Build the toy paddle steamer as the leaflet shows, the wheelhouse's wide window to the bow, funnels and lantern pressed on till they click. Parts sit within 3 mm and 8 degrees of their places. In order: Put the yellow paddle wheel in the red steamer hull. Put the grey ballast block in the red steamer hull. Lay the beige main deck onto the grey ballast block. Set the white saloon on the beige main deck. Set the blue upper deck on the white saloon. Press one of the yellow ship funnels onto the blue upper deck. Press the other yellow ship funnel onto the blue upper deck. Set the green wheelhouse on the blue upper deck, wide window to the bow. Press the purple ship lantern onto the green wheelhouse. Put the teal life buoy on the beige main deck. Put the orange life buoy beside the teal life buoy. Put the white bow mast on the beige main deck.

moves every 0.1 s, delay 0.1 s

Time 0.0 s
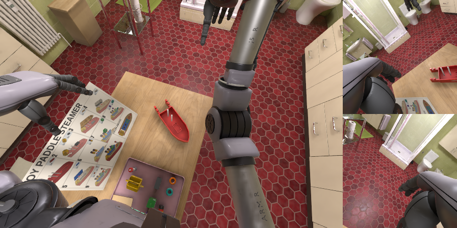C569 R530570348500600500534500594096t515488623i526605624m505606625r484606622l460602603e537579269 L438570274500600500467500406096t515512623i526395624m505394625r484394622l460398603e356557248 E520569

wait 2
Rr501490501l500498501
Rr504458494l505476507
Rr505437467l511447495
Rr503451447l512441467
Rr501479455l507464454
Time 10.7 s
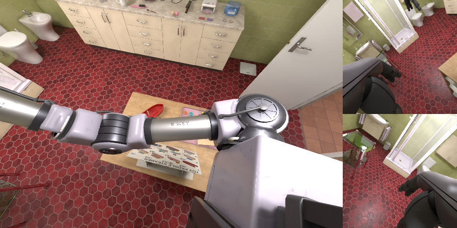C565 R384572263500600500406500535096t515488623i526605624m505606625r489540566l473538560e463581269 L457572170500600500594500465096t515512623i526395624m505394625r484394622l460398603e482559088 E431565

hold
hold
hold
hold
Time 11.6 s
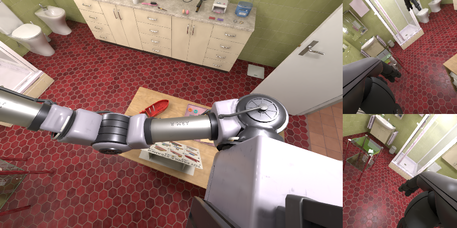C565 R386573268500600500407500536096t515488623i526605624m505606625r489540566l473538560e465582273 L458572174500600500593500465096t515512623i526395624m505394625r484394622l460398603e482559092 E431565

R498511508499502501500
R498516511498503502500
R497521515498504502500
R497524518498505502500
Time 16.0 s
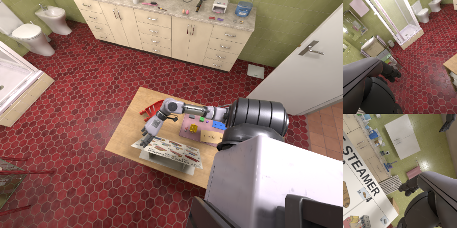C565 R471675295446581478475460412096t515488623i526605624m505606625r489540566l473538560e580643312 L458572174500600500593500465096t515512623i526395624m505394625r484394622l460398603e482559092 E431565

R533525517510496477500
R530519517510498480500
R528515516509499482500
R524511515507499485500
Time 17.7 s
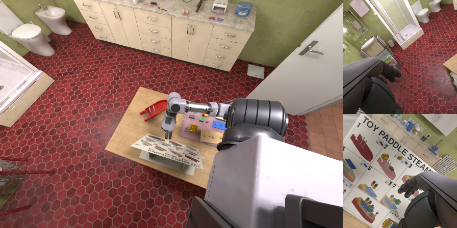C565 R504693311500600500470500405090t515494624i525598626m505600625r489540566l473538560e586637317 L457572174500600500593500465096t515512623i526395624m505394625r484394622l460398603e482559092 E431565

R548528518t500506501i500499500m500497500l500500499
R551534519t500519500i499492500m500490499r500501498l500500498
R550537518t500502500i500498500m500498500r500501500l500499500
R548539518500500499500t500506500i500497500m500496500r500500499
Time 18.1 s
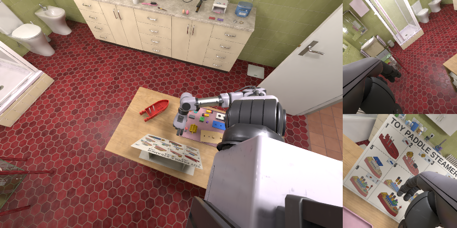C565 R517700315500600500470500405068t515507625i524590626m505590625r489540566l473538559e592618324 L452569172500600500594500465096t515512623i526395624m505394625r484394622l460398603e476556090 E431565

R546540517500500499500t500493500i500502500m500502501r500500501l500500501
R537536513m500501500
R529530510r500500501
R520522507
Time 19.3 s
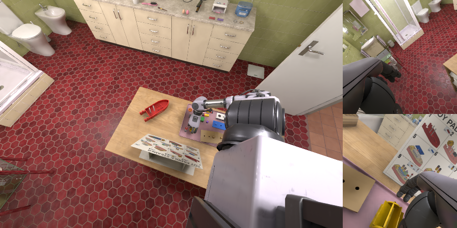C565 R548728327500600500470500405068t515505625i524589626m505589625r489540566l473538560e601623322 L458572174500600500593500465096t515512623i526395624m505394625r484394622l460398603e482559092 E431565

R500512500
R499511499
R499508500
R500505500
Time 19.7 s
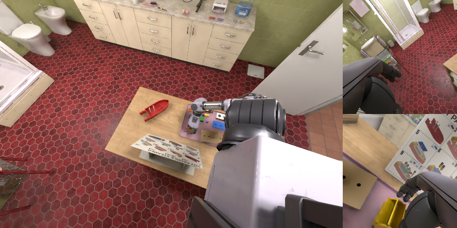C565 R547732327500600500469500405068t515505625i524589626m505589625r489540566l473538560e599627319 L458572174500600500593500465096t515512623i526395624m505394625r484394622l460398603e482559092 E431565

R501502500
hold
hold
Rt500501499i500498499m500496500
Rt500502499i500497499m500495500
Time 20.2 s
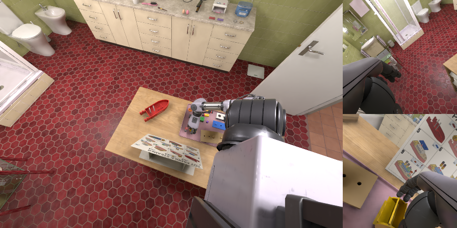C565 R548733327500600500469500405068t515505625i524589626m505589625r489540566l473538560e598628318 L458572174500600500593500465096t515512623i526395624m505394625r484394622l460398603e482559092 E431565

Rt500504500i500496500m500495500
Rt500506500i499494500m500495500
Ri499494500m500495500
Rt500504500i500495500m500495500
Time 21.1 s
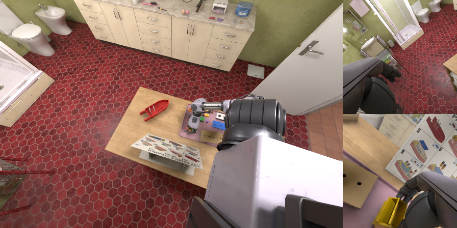C565 R548733327500600500470500405053t515513624i524581625m505581625r489540564l473538558e598628318 L458572174500600500593500465096t515512623i526395624m505394625r484394622l460398603e482559092 E431565

R500494500t504540488i498478496m500478494r500500497l500500498
R499486501500501500500r500500497l500500498
R497475502500502500500r500500497l500500498
R493463504501504500500
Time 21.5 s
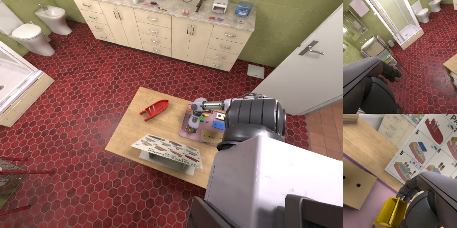C565 R547730327500600500469500405052t515514624i524581625m505581625r489540561l473538555e600626320 L458572174500600500593500465096t515512623i526395624m505394625r484394622l460398603e482559092 E431565

R489452504500507501500r500501497l500501498
R484450505499510501500
R477452506499514500500
R470462507499518500500r500501499l500501498
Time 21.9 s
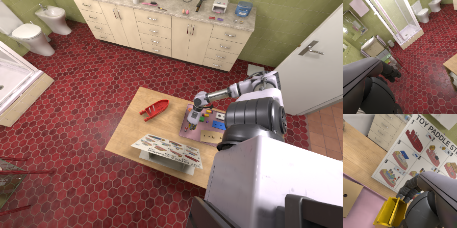C565 R537708326500600501460501408051t515514624i524580625m505581625r488541557l473538553e596600335 L452569172500600500594500465096t515512623i526395624m505394625r484394622l460398603e476556090 E431565

R464472509499522500500
R460484511500525500500
R457494511500527501500
R455501512500528501500
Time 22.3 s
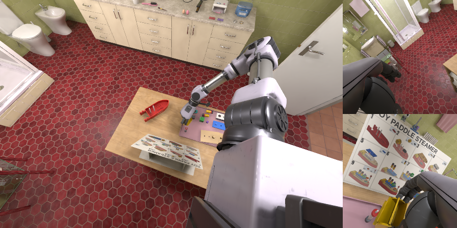C565 R529699332501600500435501424051t515514624i524580625m505581625r488542556l472539551e590585352 L457572174500600500593500464096t515512623i526395624m505394625r484394622l460398603e482559092 E431565

R454504512500528501500
R453504513501529501500
R453504514501529501500
R454505513501529500500
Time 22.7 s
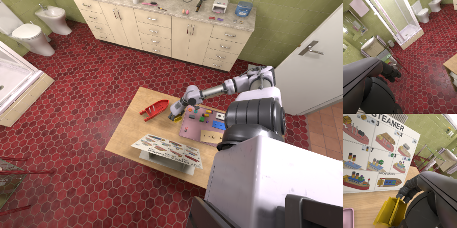C565 R504696335501600499411500455051t515514624i524580625m505580625r488542556l472539551e593605334 L452569172500600500594500465096t515512623i526395624m505394625r484394622l460398603e476555090 E431565

R454505513501528500500
R455504512501528500500
R454504513501529500500
R453504512501529500500
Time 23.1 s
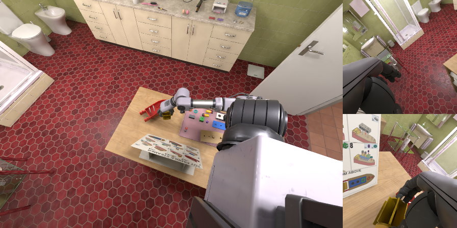C565 R492701343500600499400500494051t515514624i524580625m505580625r488542556l472539551e590634319 L458572174500600500593500465096t515512623i526395624m505394625r484394622l460398603e482559092 E431565

R453505512501529500500
R454505512501528500500
R454505512501528500500
R454508512501528499500
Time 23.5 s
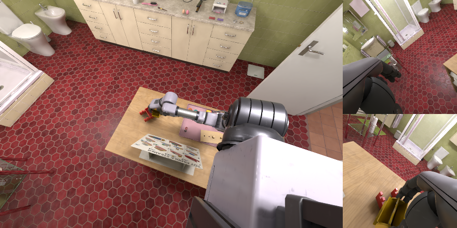C565 R473703348499600498406500534051t515514624i524580625m505580625r488542556l472539551e568649304 L458572174500600500594500465096t515512623i526395624m505394625r484394622l460398603e482559092 E431565

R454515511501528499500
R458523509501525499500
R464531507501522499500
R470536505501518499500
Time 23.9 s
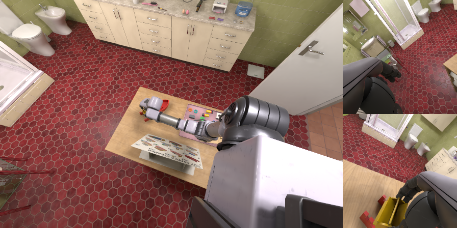C565 R455709353499600498426501567051t515514624i524580625m505580625r488542556l472539551e542653295 L458572174500600500594500465096t515512623i526395624m505394625r484394622l460398603e482559092 E431565

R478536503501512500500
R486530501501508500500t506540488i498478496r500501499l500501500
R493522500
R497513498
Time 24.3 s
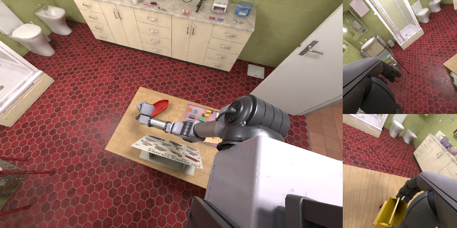C565 R446723356499600499441501581051t515514624i524580625m505580625r488542556l472540551e526650294 L458572174500600500593500465096t515512623i526395624m505394625r484394622l460398603e482559092 E431565

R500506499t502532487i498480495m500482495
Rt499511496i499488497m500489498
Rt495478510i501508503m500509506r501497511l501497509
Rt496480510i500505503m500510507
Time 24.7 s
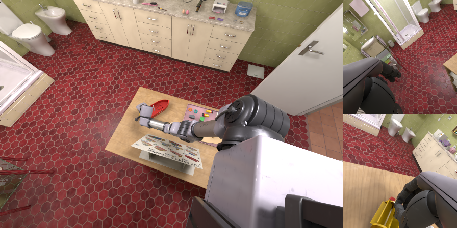C565 R445726355500600499442500581000t519552614i522559622m505554619r488543555l472540551e523649295 L458572174500600500593500465096t515512623i526395624m505394625r484394622l460398603e482559092 E431565

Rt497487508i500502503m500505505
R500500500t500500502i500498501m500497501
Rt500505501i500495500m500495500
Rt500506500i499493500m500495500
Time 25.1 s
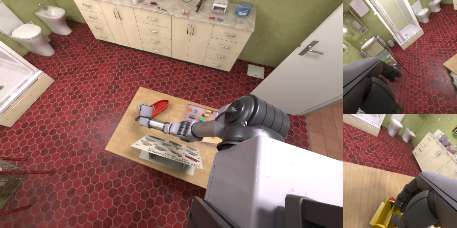C565 R445726355500600499442500581011t515535624i522563626m505561625r489540566l473537560e523649294 L458572174500600500593500465096t515512623i526395624m505394625r484394622l460398603e482559092 E431565

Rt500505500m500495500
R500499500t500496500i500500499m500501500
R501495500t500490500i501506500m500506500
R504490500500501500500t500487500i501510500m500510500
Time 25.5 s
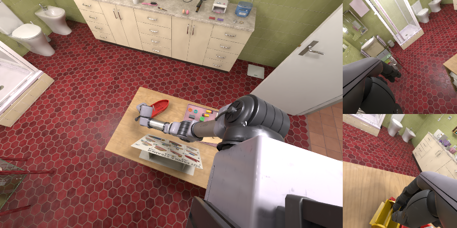C565 R445726355500600499442500581001t515540625i521556626m505556625r489540566l473537560e523649294 L458572174500600500593500465096t515512623i526395624m505394625r484394622l460398603e482559092 E431565

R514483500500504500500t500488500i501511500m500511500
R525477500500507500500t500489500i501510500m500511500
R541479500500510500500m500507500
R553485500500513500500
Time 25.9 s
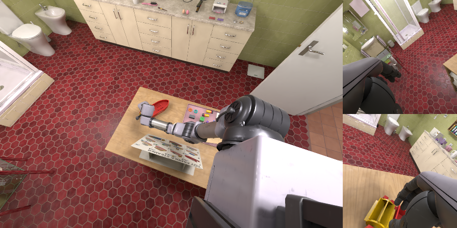C565 R450719355499600499446500584030t515525625i522569625m505570625r489540566l473537560e531652293 L458572174500600500593500465096t515512623i526395624m505394625r484394622l460398603e482559092 E431565

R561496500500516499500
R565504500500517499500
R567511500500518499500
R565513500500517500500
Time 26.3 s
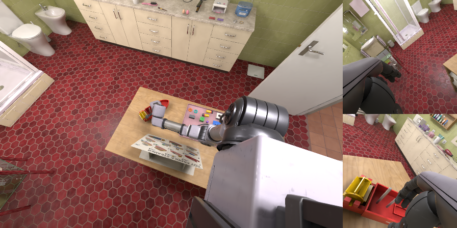C565 R474716355499600500465500594037t515521625i523572626m505573625r489540566l473537560e553655290 L458572174500600500593500464096t515512623i526395624m505394625r484394622l460398603e482559092 E431565

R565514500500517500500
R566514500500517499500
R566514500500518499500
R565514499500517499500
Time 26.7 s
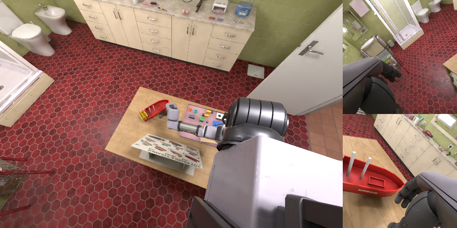C565 R502722355499600500489500599037t515521625i523572626m505573625r489540566l473537560e573652290 L458572174500600500593500465096t515512623i526395624m505394625r484394622l460398603e481559092 E431565

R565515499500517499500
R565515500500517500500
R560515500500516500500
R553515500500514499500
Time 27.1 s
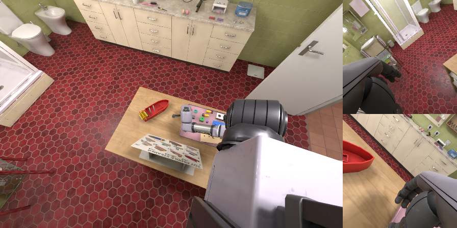C565 R523724352499600500514500599037t515521625i523572626m505573625r489540566l473537560e583642288 L452569172500600500594500465096t515512623i526395624m505394625r484394622l460398603e476556090 E431565

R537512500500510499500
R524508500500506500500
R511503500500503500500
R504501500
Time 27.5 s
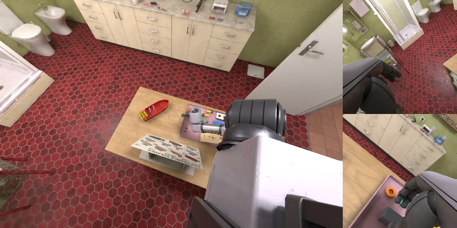C565 R540729353500600500529500596037t515521625i523572626m505573625r489540566l473537560e590638289 L452569172500600500594500465096t515512623i526395624m505394625r484394622l460398603e476556090 E431565

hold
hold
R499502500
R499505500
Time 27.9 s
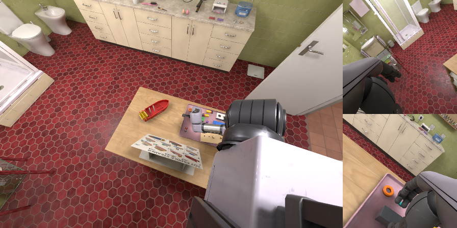C565 R547733355500600500530500595037t515521625i523572626m505573625r489540566l473537560e596641291 L458572174500600500593500465096t515512623i526395624m505394625r484394622l460398603e482559092 E431565

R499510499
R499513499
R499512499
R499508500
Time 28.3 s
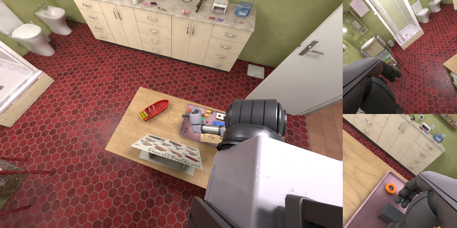C565 R547737355500600500530500595037t515521625i523572626m505573625r489540566l473537560e594643291 L458572174500600500593500465096t515512623i526395624m505394625r484394622l460398603e482559092 E431565

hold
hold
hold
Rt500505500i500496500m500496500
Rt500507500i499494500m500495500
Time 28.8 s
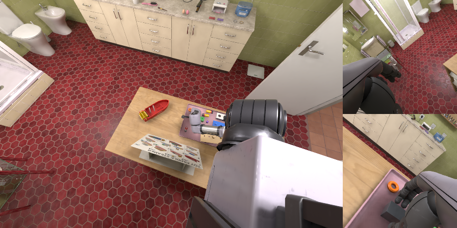C565 R546739355500600500530500595037t515521625i523572626m505573625r489540566l473537560e592644290 L458572174500600500593500465096t515512623i526395624m505394625r484394622l460398603e482559092 E431565

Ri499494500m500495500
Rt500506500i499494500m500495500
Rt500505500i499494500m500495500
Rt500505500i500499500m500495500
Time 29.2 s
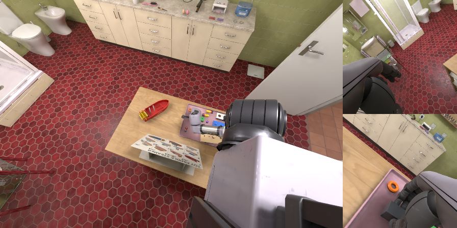C565 R546739355500600500530500595023t515528625i522566626m505567625r489540566l473537560e592644290 L458572174500600500593500465096t515512623i526395624m505394625r484394622l460398603e482559092 E431565

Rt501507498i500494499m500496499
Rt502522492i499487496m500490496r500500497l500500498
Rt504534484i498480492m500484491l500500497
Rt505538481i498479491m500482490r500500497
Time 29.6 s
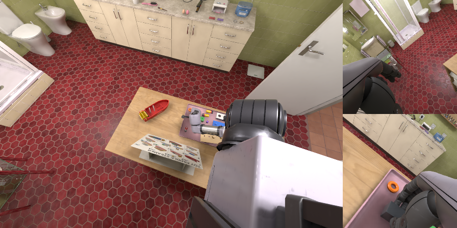C565 R546739355500600500530500595019t515531624i522564626m505564626r489540565l473537559e592644290 L458572174500600500593500465096t515512623i526395624m505394625r484394622l460398603e482559092 E431565

R500498501t505538482i498478491m500481491r500500497l500500497
R499494501r500500497
R494489502500498500500r500500497l500500498
R486483505500494500500r500501497l500500498
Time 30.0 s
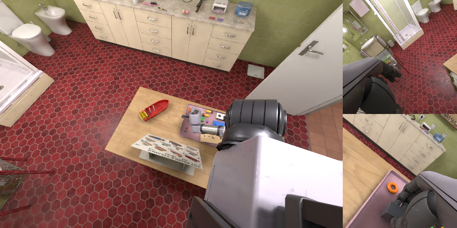C565 R546737355500600500530500595018t514531624i522563625m505564625r489540561l473537555e593643290 L458572174500600500593500465096t515512623i526395624m505394625r484394622l460398603e482559092 E431565

R474479509500490500500
R463477513500486500500t507538482r500501497l500501498
R451481515500482500500
R443486518500479500500
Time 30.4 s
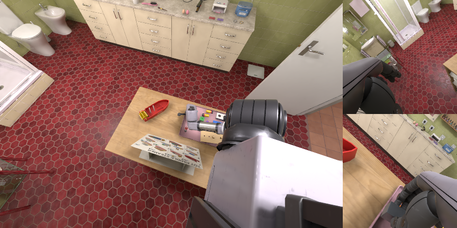C565 R528725356500600500514500599018t514531624i522563625m505564625r488541557l473538553e586639291 L452569172500600500594500465096t515512623i526395624m505394625r484394622l460398603e476556090 E431565

R439490520500477500500r500501499l500501499
R436492521500476500500
R437494520500476500500
R436496520500476501500r500501500l500501499
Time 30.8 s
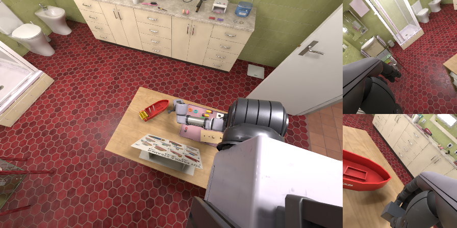C565 R508725367501600500481500598018t514531624i522563625m505564625r488542556l473539552e579648299 L458572174500600500593500465096t515512623i526395624m505394625r484394622l460398603e482559092 E431565

R442501519500478501500
R446508518501480501500
R454515514501483500500
R466519510500487500500
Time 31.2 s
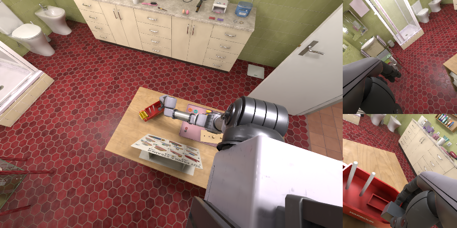C565 R484727375500600500452500588018t514531624i522563625m505564625r488543556l472540551e559651305 L458572174500600500593500465096t515512623i526395624m505394625r484394622l460398603e482559092 E431565

R478519507500491500500
R489515504
R496510500500499500500
hold
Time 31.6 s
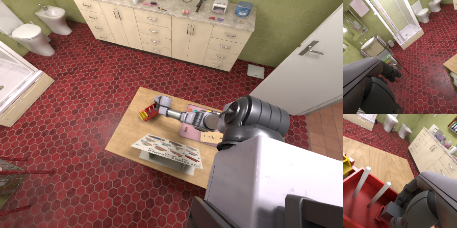C565 R476734378500600500443500582018t514531624i522563625m505564625r488543556l472540551e543650308 L458572174500600500593500465096t515512623i526395624m505394625r484394622l460398603e482559092 E431565

R501501500
hold
hold
R500500501500500501500
R501502501
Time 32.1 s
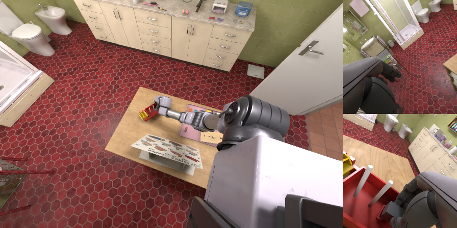C565 R476735378500600500443500582018t514531624i522563625m505564625r488543556l472540551e542650308 L458572174500600500593500465096t515512623i526395624m505394625r484394622l460398603e482559092 E431565

R501504501500500501500
R500505500500501501500
R500506500
R500506500
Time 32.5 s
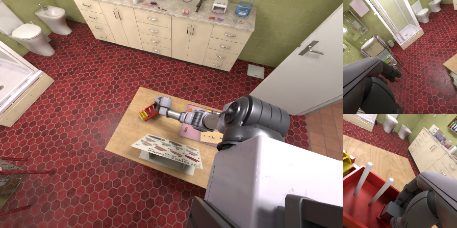C565 R476736378499600500443499582018t514531624i522563625m505564625r488543556l472540551e542650308 L458572174500600500593500465096t515512623i526395624m505394625r484394622l460398603e482559092 E431565

R500505501
R500504500
hold
hold
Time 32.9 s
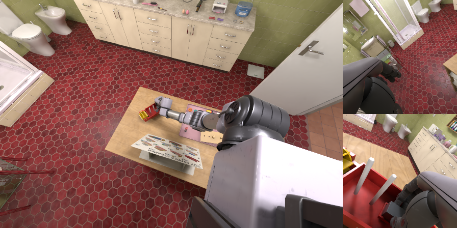C565 R476738378499600500443499582018t514531624i522563625m505564625r488543556l472540551e539649308 L458572174500600500593500465096t515512623i526395624m505394625r484394622l460398603e482559092 E431565

Rt507538481
hold
Rt505530487i499484494m500486494
Rt501510497i500494498m500495498
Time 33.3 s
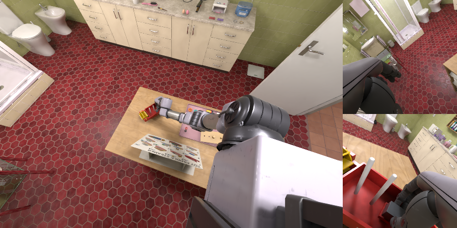C565 R476738378499600500443499582017t515531624i522563625m505564625r488543556l472540551e539649308 L458572174500600500593500465096t515512623i526395624m505394625r484394622l460398603e482559092 E431565

R500500500t499500500i500501500m500501500
Rt500499500
hold
Rt500499500i500501500m500501500
Rt500498500i500503500m500503500
Rt500493500i501506500m500507500r500499503l500499502
